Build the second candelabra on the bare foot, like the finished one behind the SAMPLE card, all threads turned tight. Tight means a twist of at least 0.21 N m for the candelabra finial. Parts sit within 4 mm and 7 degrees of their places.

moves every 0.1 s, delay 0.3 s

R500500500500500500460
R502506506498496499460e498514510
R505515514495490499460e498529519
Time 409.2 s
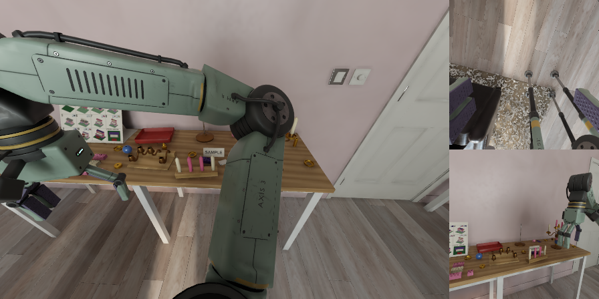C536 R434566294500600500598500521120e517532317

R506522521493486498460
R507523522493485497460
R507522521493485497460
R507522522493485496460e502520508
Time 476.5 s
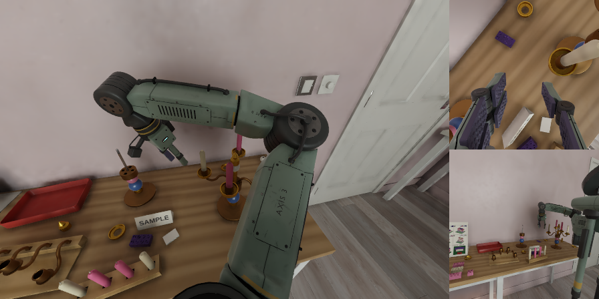C537 R461582348524593529577500436047e534539314

hold
R501497501
R505479505499499501500
R510462510497499502500
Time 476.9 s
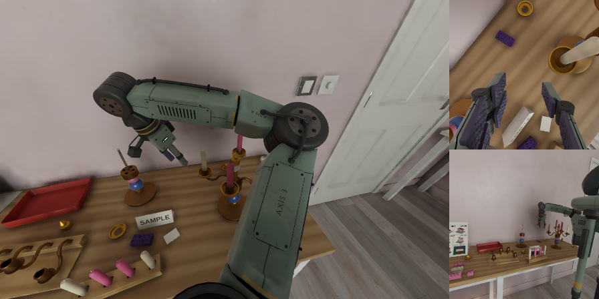C536 R461581348524593529577500436047e534539315

R520462520497499502500
R529474530497499502500e512500493
R535488536497499502500e516506494
R537497538497499502500e516511497
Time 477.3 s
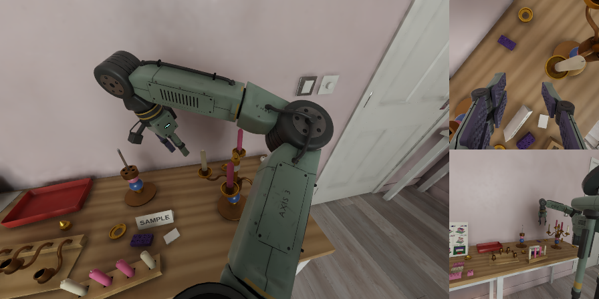C536 R464571351522594527578500437047e534538313

R538502539497499502500e514513499
R538505538497499502500e512512499
R540505535498499502500e512512499
R543505532498499502500e512511498
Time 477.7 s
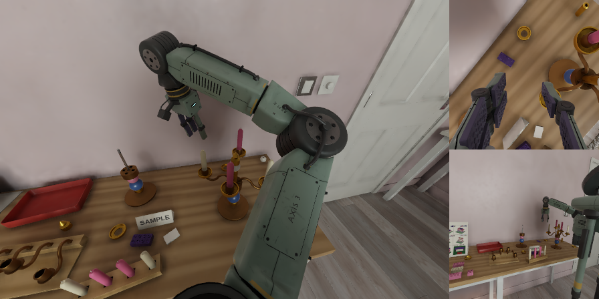C536 R478566366518596523579500438047e540540311

R545506526498498502500e514510495
R548506521498498502500e515509493
R552505514497499502500e518509490
R552505506497499502500e519508488
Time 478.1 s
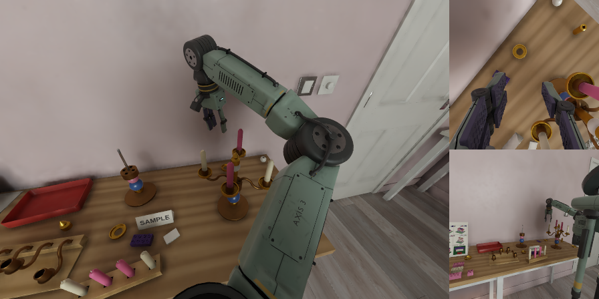C536 R496568380514597518580500439047e545545311

R552505500498499502500e521506485
R553505496498499502500e521498479
R552506494497499502500e519496478
R553508493497499501500e518502481
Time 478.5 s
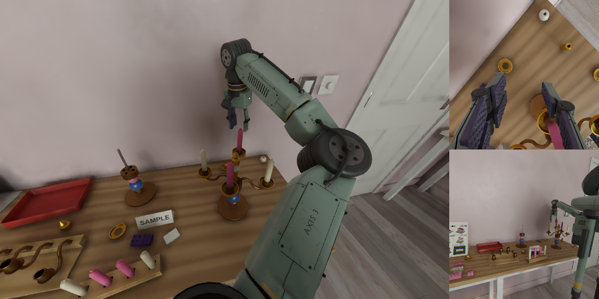C536 R521571385510599514581500441047e555550305

R550516494497499502500e518511485
R546525494497499502500e517515489
R536535496497499502500e515514488
R526544497497499501500e513512489
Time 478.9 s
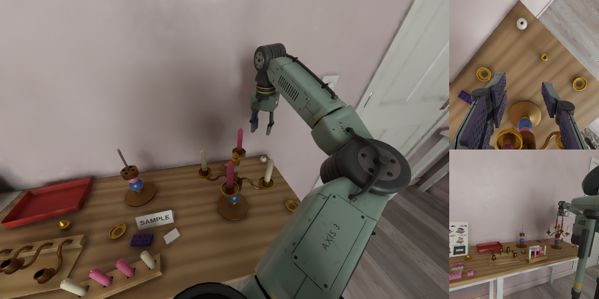C536 R540574382507599511582500442047e561550298

R514549498496499501500e511517492
R506551499497498502500e510523497
R502553499497499502500e509527498
R500549499497499502500e506525501
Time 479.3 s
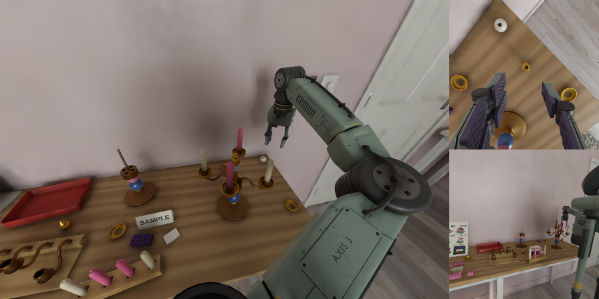C536 R554590380504600506583500444047e567556293

R499540500
R499526500499499501500
R500514500
hold
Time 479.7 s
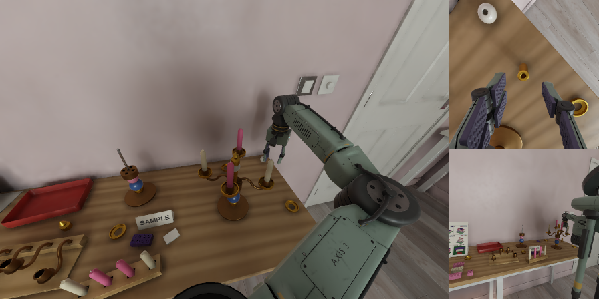C536 R555613380501600501584500446047e571568292

hold
hold
hold
R500515499499500500486
R499530499
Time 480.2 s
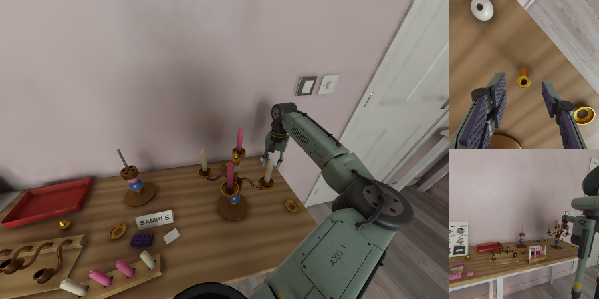C536 R555617380500600500584500446047e572570292

R499532499e503514498
R500523499e503510496
R500511499e502505497
Re501503498
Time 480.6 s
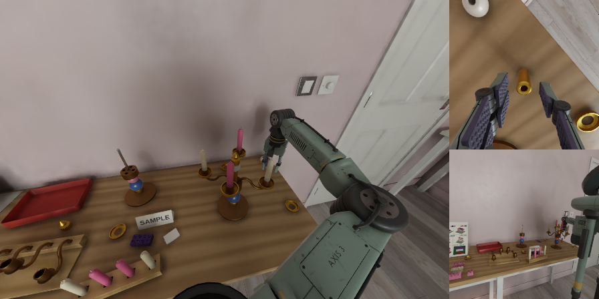C537 R555626380500600499584500446034e572575292

hold
R500500500500500500479
hold
hold
